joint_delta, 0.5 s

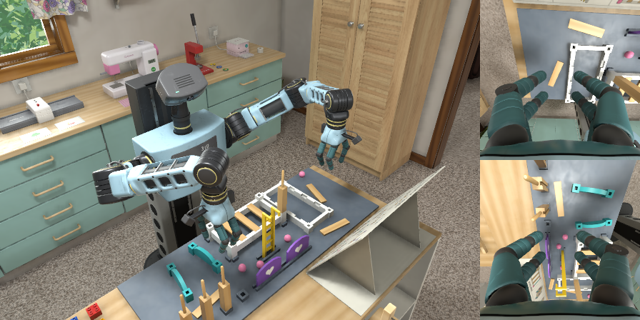R joints 128 31 -104 65 -62 109 35, 519 -212 231, -1 1 -100, -100 1 1, 48, tips 19 -32 131, 19 32 131, -19 32 131, -19 -32 131. L joints 133 49 -111 81 -64 107 -57, 485 296 202, 0 0 -100, 3 -100 0, 39, tips 19 28 131, 19 -27 131, -19 -27 131, -19 27 131. Torso joints 445. Base. Camera 1069 -591 923, -63 53 -57, 66 75 -4

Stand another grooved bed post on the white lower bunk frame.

R419550466452426432374501t500500500i500500500m500500500r500500500 L500501500501500500500500t500500499i500499500m500499500r500500500 B500500500
